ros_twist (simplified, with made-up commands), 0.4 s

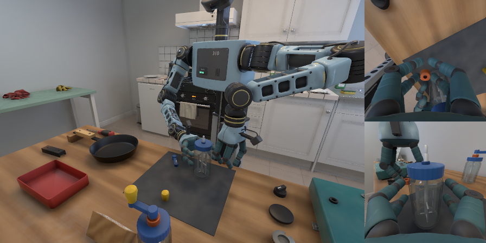R 402 237 75, 26 97 0, 97 -26 0, 75, tips 19 -45 131, 19 45 131, -19 45 131, -19 -45 131. L 368 323 83, 1 0 -100, 100 -9 1, 7, tips 19 13 129, 19 -10 128, -19 -17 130, -19 18 131. Base. Camera 787 578 410, -60 -71 -37, -76 64 1

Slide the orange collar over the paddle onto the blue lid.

right_twist: {linear: {x: 0.000, y: 0.000, z: 0.000}, angular: {x: 0.00, y: 0.00, z: 0.00}}
right_gripper: {position: 0.075}
right_thumb: {thumb_x: 0.000, thumb_y: 0.000, thumb_z: 0.000}
right_index: {index_x: 0.000, index_y: 0.000, index_z: 0.000}
right_middle: {middle_x: 0.000, middle_y: 0.000, middle_z: 0.000}
right_ring: {ring_x: 0.000, ring_y: 0.000, ring_z: 0.000}
left_twist: {linear: {x: 0.028, y: -0.057, z: 0.180}, angular: {x: 0.00, y: 0.01, z: -0.46}}
left_gripper: {position: 0.006}
left_thumb: {thumb_x: 0.000, thumb_y: 0.000, thumb_z: 0.000}
left_index: {index_x: 0.000, index_y: 0.000, index_z: 0.000}
left_middle: {middle_x: 0.000, middle_y: 0.000, middle_z: 0.000}
left_ring: {ring_x: 0.000, ring_y: 0.000, ring_z: 0.000}
cmd_vel: {linear: {x: 0.000, y: 0.000}, angular: {z: 0.000}}
